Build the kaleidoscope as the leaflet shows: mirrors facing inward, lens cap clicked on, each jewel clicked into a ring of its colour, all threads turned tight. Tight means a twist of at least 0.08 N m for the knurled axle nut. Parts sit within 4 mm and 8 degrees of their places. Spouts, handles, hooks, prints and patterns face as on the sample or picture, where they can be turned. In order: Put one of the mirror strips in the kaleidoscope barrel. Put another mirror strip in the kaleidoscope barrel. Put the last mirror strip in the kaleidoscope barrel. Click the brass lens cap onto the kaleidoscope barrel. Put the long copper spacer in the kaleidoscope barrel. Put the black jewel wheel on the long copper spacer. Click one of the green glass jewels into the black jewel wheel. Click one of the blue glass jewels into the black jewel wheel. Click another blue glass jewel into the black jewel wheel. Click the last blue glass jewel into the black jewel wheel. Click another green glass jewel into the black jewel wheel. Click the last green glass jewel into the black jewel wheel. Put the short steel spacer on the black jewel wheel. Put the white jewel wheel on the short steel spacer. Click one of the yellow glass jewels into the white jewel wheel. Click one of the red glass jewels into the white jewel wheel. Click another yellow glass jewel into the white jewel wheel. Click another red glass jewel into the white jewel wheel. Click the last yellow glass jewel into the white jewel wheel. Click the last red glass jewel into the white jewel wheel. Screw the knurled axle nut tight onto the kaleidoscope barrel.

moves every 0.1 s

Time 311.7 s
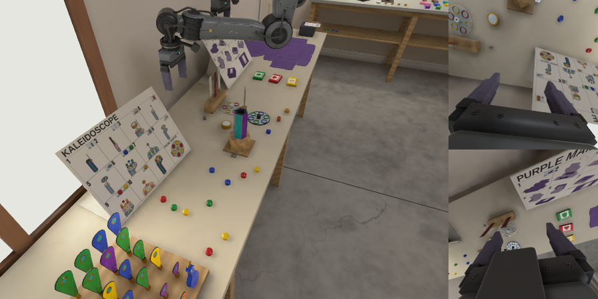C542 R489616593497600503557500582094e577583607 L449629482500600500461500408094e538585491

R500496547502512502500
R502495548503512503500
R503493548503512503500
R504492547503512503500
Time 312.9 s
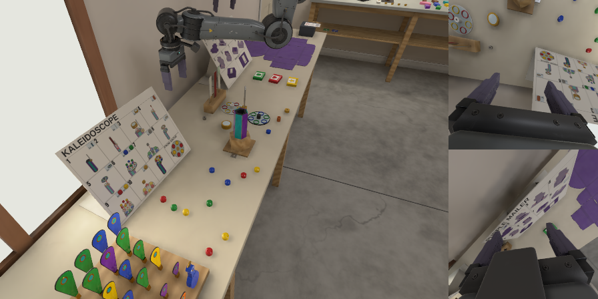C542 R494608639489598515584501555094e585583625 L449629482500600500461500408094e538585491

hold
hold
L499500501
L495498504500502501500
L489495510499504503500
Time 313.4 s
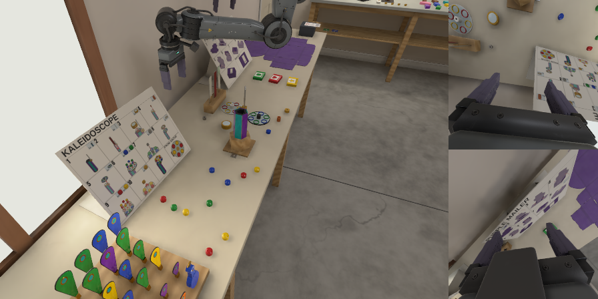C542 R494608639489598515584501555094e585583625 L448629482499600500460500408094e538585491

L482492517498507506500
L476490524498509508500
L471486532498512510500
L467482540497515512500
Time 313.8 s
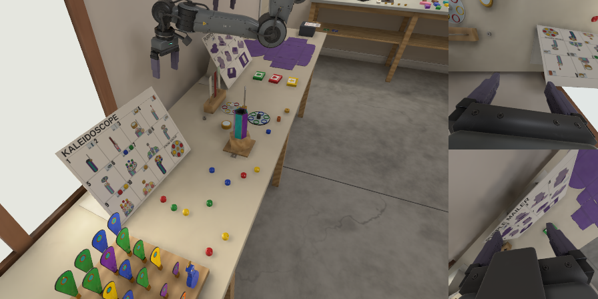C542 R493608639489598515584501555094e585583625 L436623495485599498446490416094e534584491

L466478550497517514500
L466476559498519515500
L469473568499522516500
L474471577500524517500e479493504
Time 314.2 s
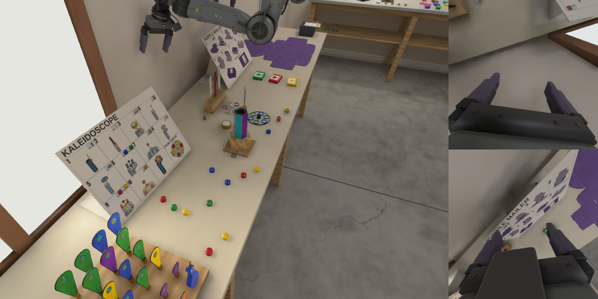C542 R493608639489598515584501555094e585583625 L422612523463593503427472437094e526582491

L482470584501525517500e477492502
L491471589502527516500e476491503
L499469605504532517500e474489507
L495499506501500500500 B500500500
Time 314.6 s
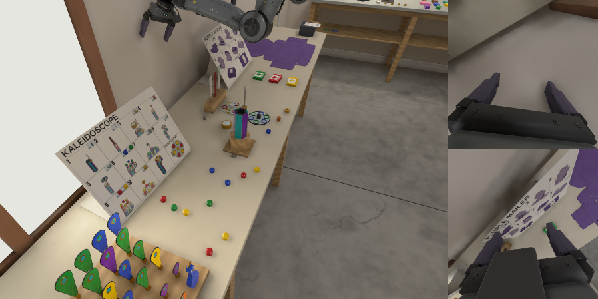C542 R494609637489598515584501555094e584583625 L421607537453588506424464446094e520580489

hold
hold
hold
hold
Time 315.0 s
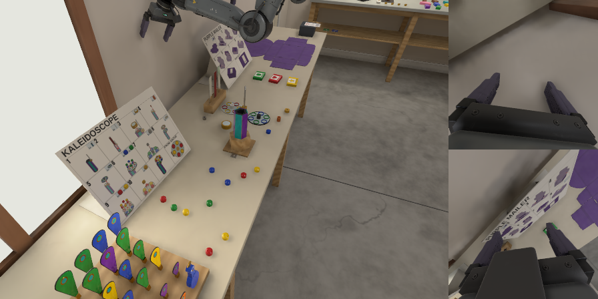C542 R494608638489598515584501555094e584583625 L421607537453588506424463446094e520580488

L495500504500503500500
B493499500
B479497500
L499500503 B464494500
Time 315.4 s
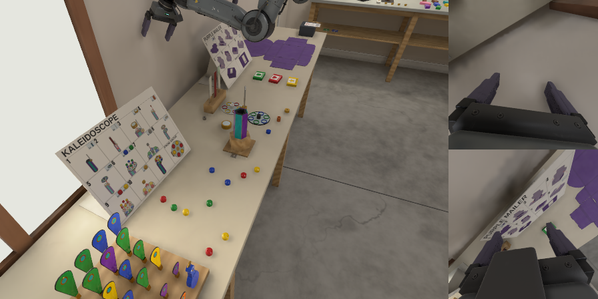C542 R498608637489598515584501555094e588583624 L425607537453588507423463448094e523580488

B456493500
B458493500
B469495500
B486498500
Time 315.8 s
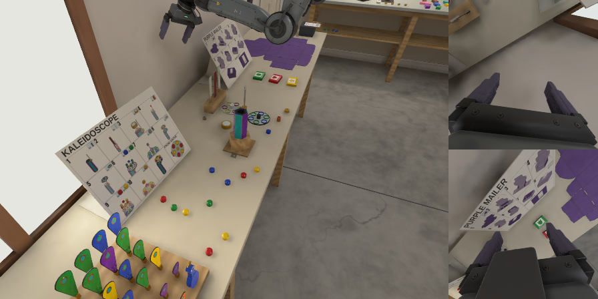C542 R516608633489598515584501555094e605583620 L442608533454588507423464448094e541580484

hold
hold
hold
hold
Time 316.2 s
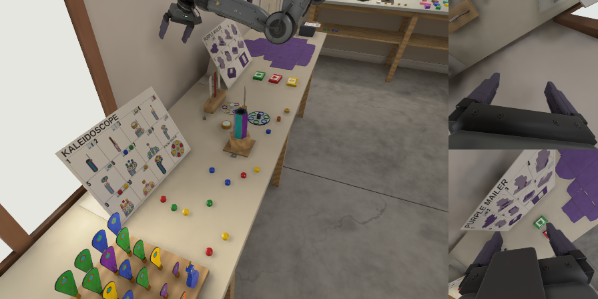C542 R515608633489598515584501555094e606583620 L441607533453588507423463448094e541580484

hold
hold
hold
L500500501
L500500508500502501500
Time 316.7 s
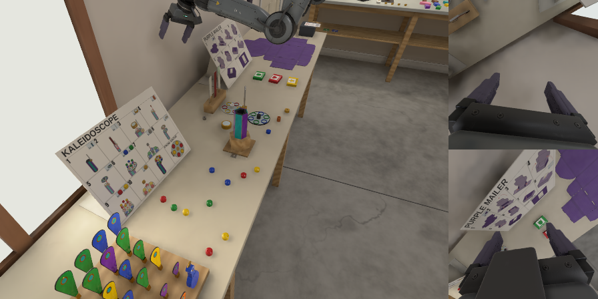C542 R514608633489598515584501555094e606583620 L441607533453588507423463448094e541580484

L500499520500506502500
L501499534500511503500e488495502
L504501548500516504500e482492501
L510505556499520504500e480490502
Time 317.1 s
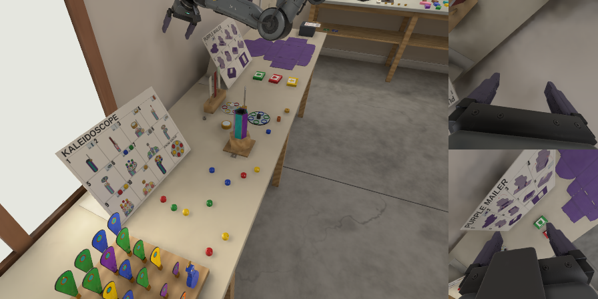C542 R514608633489598515584501555094e606583620 L442607548451586515417459461094e536578484

L519511560499522502500e478489504
L528517557499524500500e476487504
L537525547497526497500e476485503
L544533532494525493500e475483503
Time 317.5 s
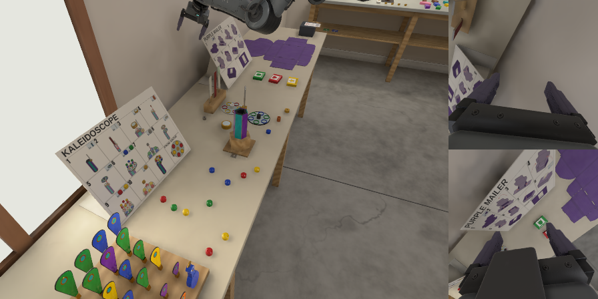C542 R514608633489598515584501555094e606583620 L456617573461587529409459499094e526572486

L546539515491523490500e475482502
L545541495489520487500e477481501
L541539478487516486500e479481500
L534534466485511487500e481483500
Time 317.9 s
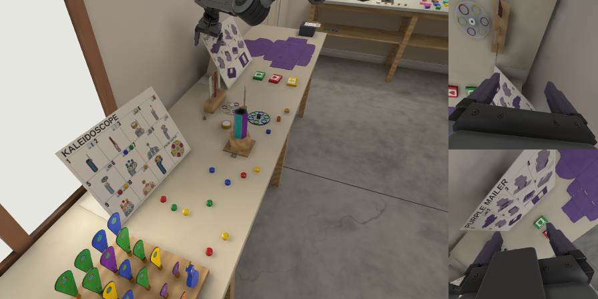C542 R514608633489598515584501555094e606582620 L473632571482596522407476528094e516564486

L526527459485508488500e484485500
L519519460486505489500e487487500
L513512466489502492500e490489501
L508507478493501495500e494493501
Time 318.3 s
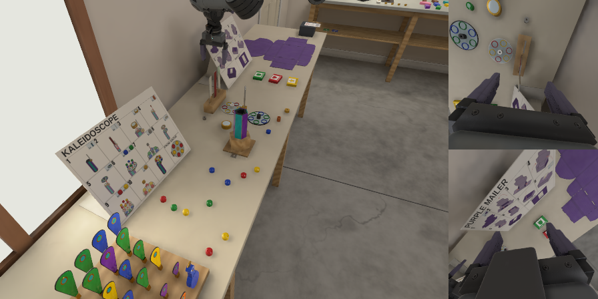C542 R514608633489598515584501555094e606583620 L482641553498600502408497538094e510559485

L503503489496501497500
hold
hold
hold
L500501500500500500460
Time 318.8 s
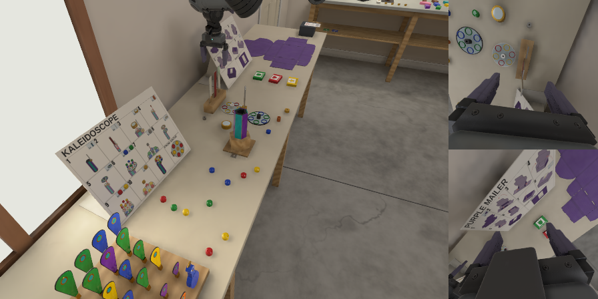C542 R515608633489598515584501555094e606582620 L483642552500600500408500539094e509558486

L500506500500500500460
L500512500500499500460
L500516501
L500516501500500500460
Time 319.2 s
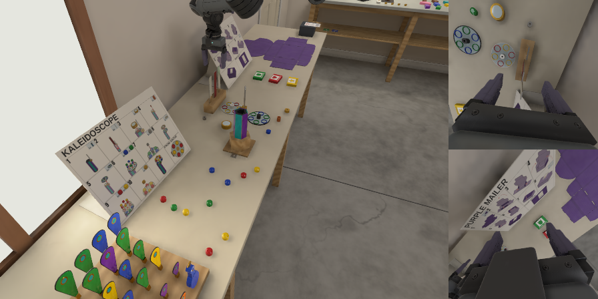C542 R515608633489598515584501555094e606582620 L483645552500600500408500538082e510559487

L500510500500500500460
L500503499500500500464
hold
hold
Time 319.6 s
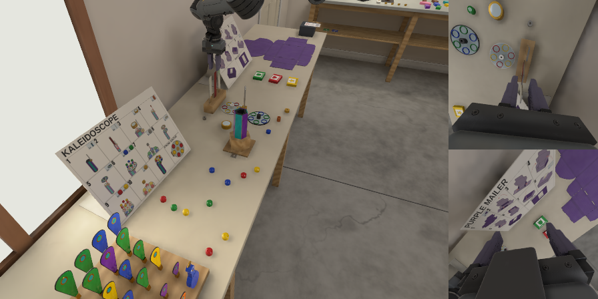C542 R514608633489598515584501555094e606582620 L482649552500600500408500538024e511559487

hold
hold
L499506500
L498511500
L499512500
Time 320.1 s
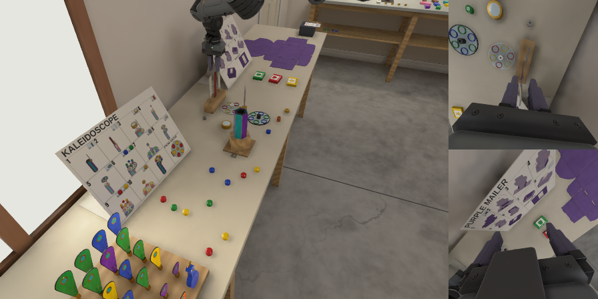C542 R514608633489598515584501555094e606582620 L482651552500600500408500538024e511560488

L500510501
L501506500
hold
hold
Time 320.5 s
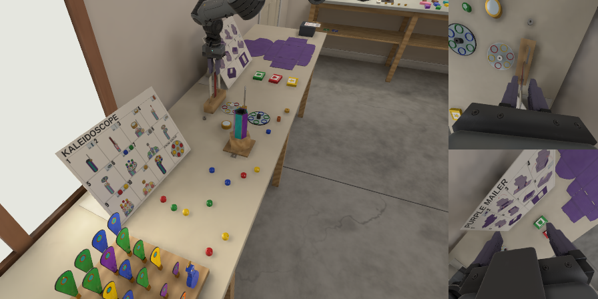C542 R515608633489598515584501555094e606582620 L482654552500600500408500538024e512560489

L499500500500500501476
hold
hold
hold
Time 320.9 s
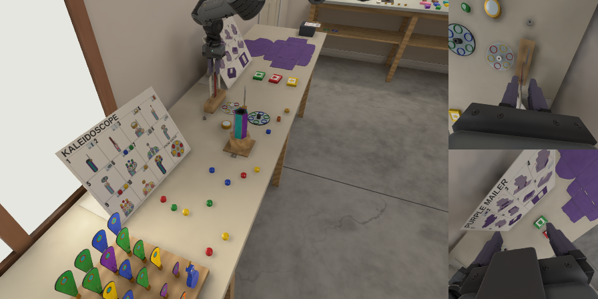C542 R515608633489598515584501555094e606582620 L482654552500600500408500538024e512560488

hold
hold
L500498500
L500490500
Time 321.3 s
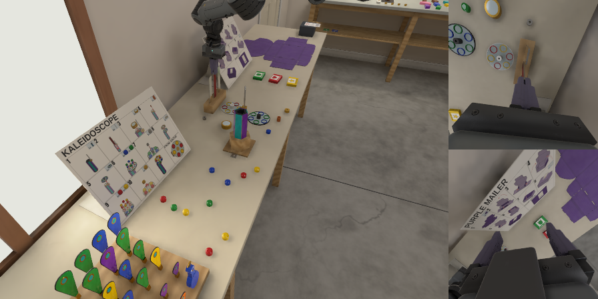C542 R515608633489598515584501555094e606582620 L482654552500600500408500538002e512560488

L500480500
L500467500
L500456499e484483491
L501450495500499499500e474469486
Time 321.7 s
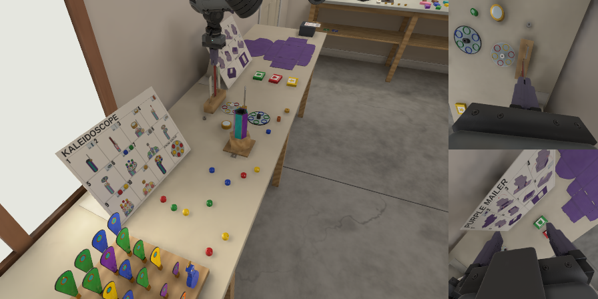C542 R515608633489598515584501555094e606583620 L482640552499600500408499538002e508556485

L504451486500497499500e470457479
L511463470500495499500e477458465
L517475456499493499500e487464455
L520481451499491499500e495467452
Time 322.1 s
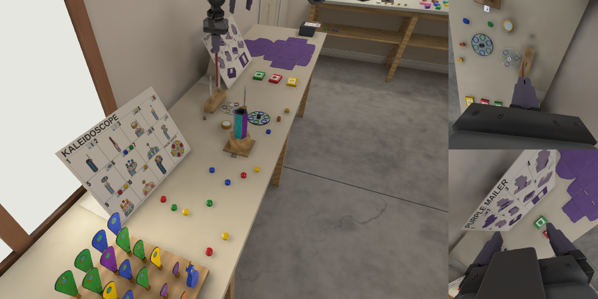C542 R514608633489598515584501555094e606583620 L486623540499600500405499532002e498539470

L519481452500491499500e499465452
L519482451500491499500e503463453
L520482451500491499500e507463455
L520482451500491499500e512463456
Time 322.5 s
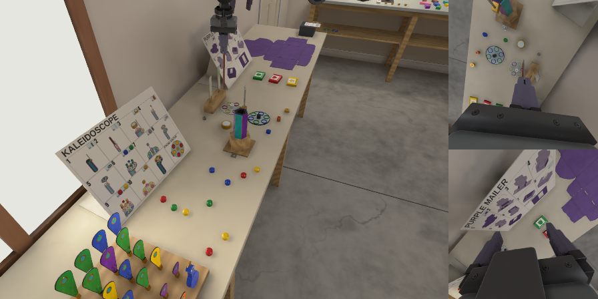C542 R515608633489598515584501555094e606583620 L495615519499600500402499518002e499523450

L519483451500491499500e519469456
L519484452500491499500e527477454
L520486452500491500500
L520490450499491500500
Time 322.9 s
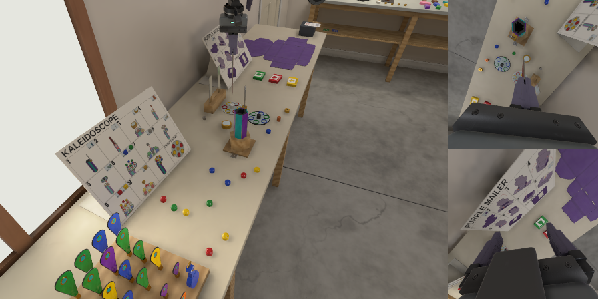C542 R514608633489598515584501555094e606583620 L503608497500600501400500504002e511513429

L519494449499491500500
L518497451500492500500
L517499456500492500500
L513503467500494500500
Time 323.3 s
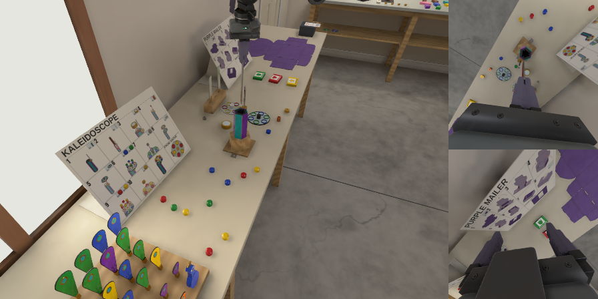C542 R515608633489598515584501555094e606583620 L511606475500600500400500491002e532506412

L508506480500497500500
L503506491
L500505497
L500504500
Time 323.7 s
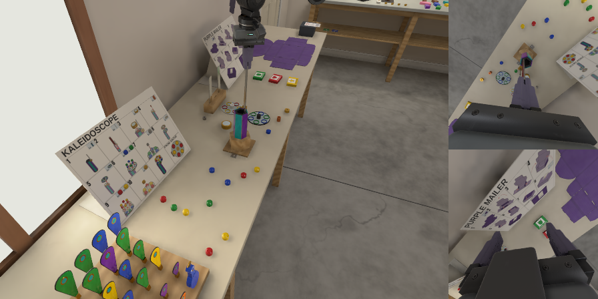C542 R515608633489598515584501555094e606583620 L513609470500600500401500488002e537504409

L500503501
hold
hold
hold
L500503500
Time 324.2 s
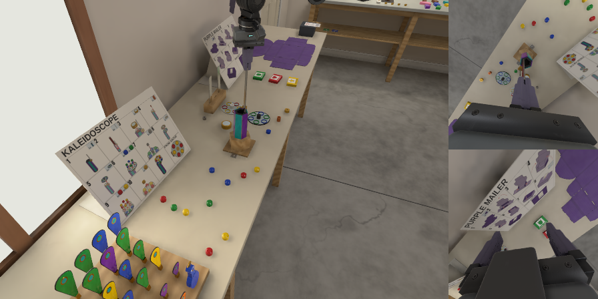C542 R515608633489598515584501555094e606583620 L513609470500600500401500488002e537505410

L499507500
L499507500
L499505500
hold
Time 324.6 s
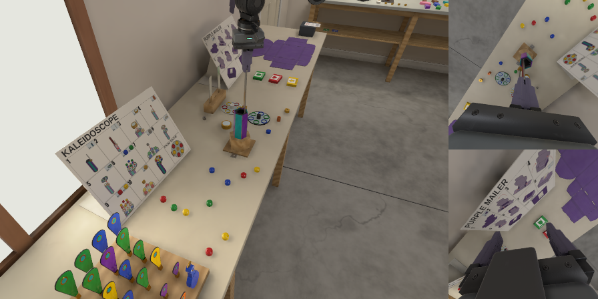C542 R514608633489598515584501555094e606583620 L513611470500600500401500488002e536505410

L501504500500499500500
L501504500
hold
hold
L501500500
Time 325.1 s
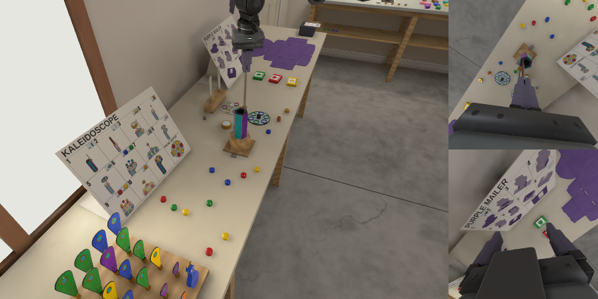C542 R514608633489598515584501555094e606583620 L513611470500600500401500488002e535505410

L501497500
L500495500
L499495500
L500497500
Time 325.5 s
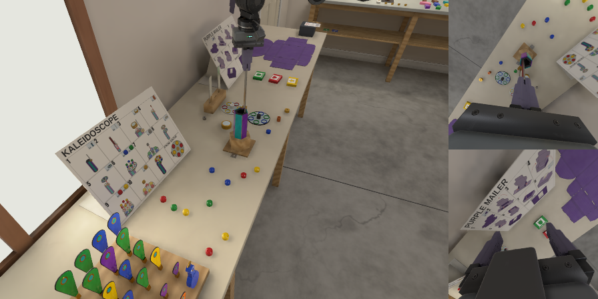C542 R514608633489598515584501555094e606583620 L513610470500600500401500488002e536505410

hold
hold
hold
L499503500
L499506500
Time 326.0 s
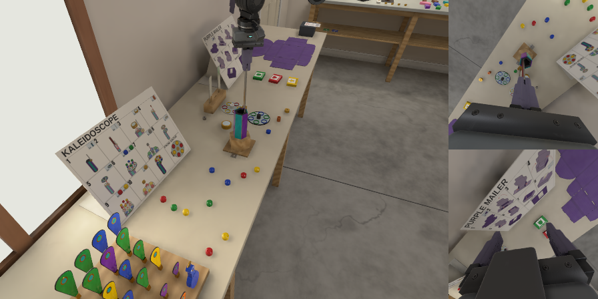C542 R515608633489598515584501555094e606583620 L513610470500600500401500488002e536505410

L499507500
L499505500
L500502500
hold
hold
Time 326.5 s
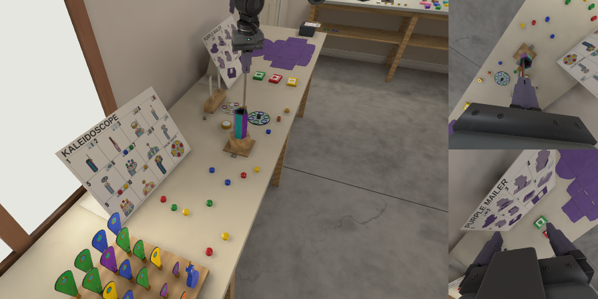C542 R515608633489598515584501555094e606583620 L513612470500600500401500488002e535505410

hold
L500507500
L500516500
L500525500
L500532500
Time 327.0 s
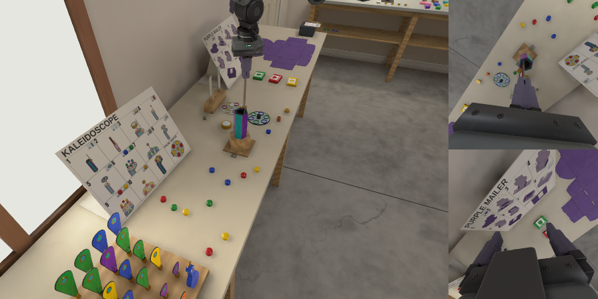C542 R515608633489598515584501555094e606583620 L512619470500600500401500488002e533508412

L500536500
L500537500
L501538500
L500537500
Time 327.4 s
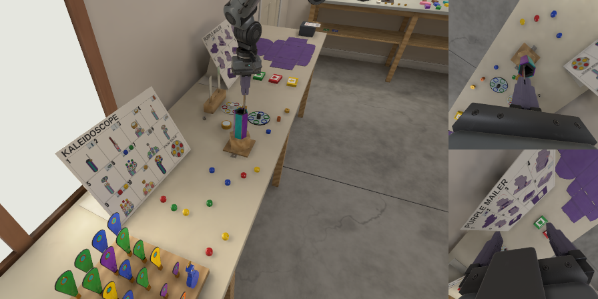C542 R515608633489598515584501555094e606583620 L513636470500600500401500488002e526515416

L500536500
L500533500e487516514
L500526500
L499517500500500500510
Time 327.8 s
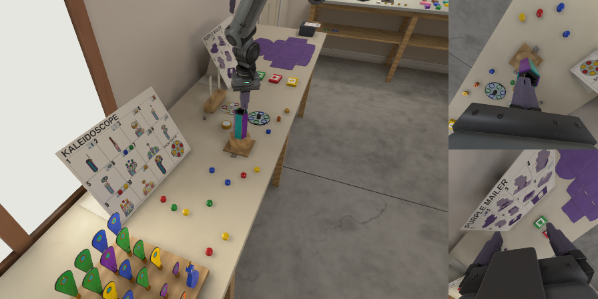C542 R515608633489598515584501555094e606582620 L512650470500600500401500488002e521522422

L501508499
L500502500
L500500500
hold
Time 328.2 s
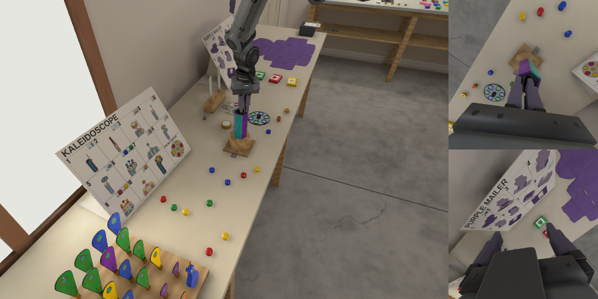C542 R514608633489598515584501555094e606583620 L513652470500600500401500488012e520523423

hold
L500498500
L498492499500501500500
L495485497500501500512
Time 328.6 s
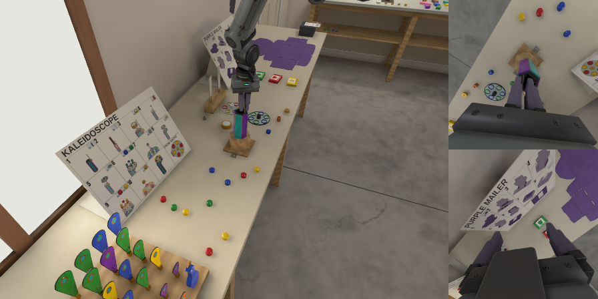C542 R515608633489598515584501555094e606583620 L512650470500600500401500488012e521522422

L484481492500503500500
L473480490500506500500
L468484502500508500500
L469491521500509500500
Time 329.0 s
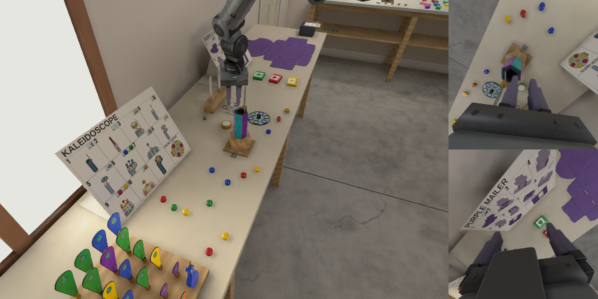C542 R514608633489598515584501555094e606583620 L501642469500600500400500498024e522518421

L475499537500510500500
L481503544500509500500
L484505547500508500500e471514535
L485505548500507500500
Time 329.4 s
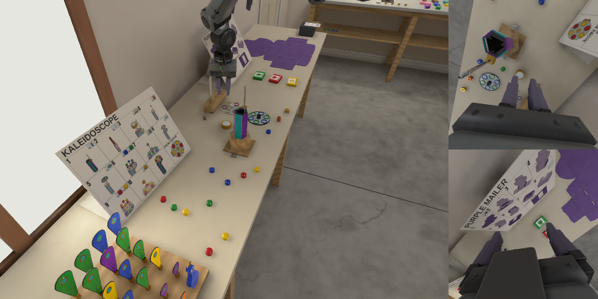C542 R515608633489598515584501555094e606583620 L493643486500600500400500510024e510524433

L484505548500508500500
L485505547500508500500
L485505547500508500500
L484505547500508500500
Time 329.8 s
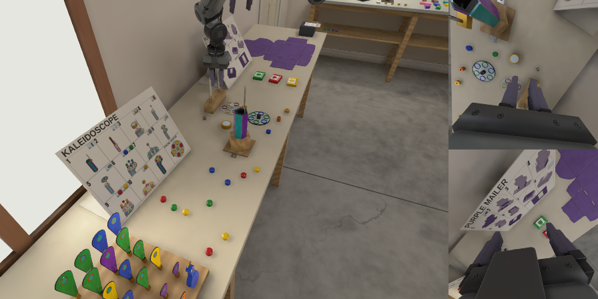C542 R514608633489598515584501555094e606583620 L485646510500600500403500524024e501530451

L484505546500508500500
L485505546500507500500
L486505545500507501500e490506546
L487504541500507501500
